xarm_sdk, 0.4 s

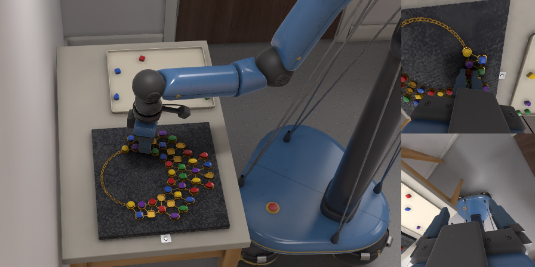R 531 10 142, 0 0 -100, 0 -100 0, 94. L 390 533 35, 1 0 -100, 33 -94 0, 15. Base. Camera -69 1437 1387, 21 -58 -79, -90 -44 9
right.set_servo_cartesian([531.0, 10.2, 141.9, -179.9, 0.0, 0.0])
right.set_gripper_position(850)
left.set_servo_cartesian([390.5, 533.2, 34.9, 180.0, -0.3, 19.3])
left.set_gripper_position(134)
base.move(0.0, 0.0, 0.0)

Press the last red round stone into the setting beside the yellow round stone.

right.set_servo_cartesian([531.7, 11.1, 141.1, -180.0, 0.0, 0.0])
left.set_servo_cartesian([389.4, 532.8, 18.1, 179.8, -0.1, 19.3])
left.set_gripper_position(3)
base.move(0.0, -0.1, 0.0)
